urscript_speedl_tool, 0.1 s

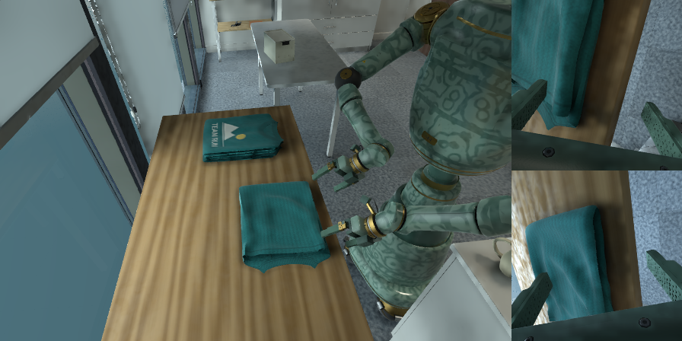R 224 742 732, -67 73 11, 74 66 12, 110. L 229 794 530, -64 74 20, 77 64 9, 110. Base. Camera 1617, -3 68 74, 100 4 0

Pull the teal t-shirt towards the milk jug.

speedl(in_tool([0.040, 0.032, -0.016, -0.07, 0.26, 0.10]), a=5) # right
rq_move(0) # right
speedl(in_tool([0.000, 0.000, 0.000, 0.00, 0.00, 0.00]), a=5) # left
rq_move(0) # left
set_base([0.000, 0.000, 0.00])
